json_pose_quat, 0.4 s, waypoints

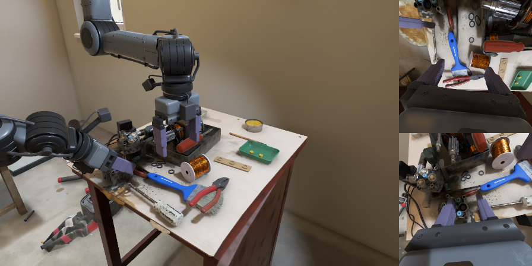R 291 71 61, 6 71 -70, 100 -9 -1, 50. L 409 158 122, 0 -1 -100, 17 98 -1, 94. Base. Camera 767 -255 440, -51 72 -47, 81 59 1
{"right": {"position": [0.291, 0.071, 0.061], "rotation": [0.265, -0.681, -0.621, -0.284], "gripper": 0.050}, "left": {"position": [0.409, 0.158, 0.122], "rotation": [0.000, 0.087, 0.996, -0.004], "gripper": 0.094}, "base": [0.000, 0.000, 0.000]}

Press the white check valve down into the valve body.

{"right": {"position": [0.296, 0.050, 0.084], "rotation": [0.253, -0.681, -0.633, -0.269], "gripper": 0.072}, "left": {"position": [0.408, 0.157, 0.122]}}
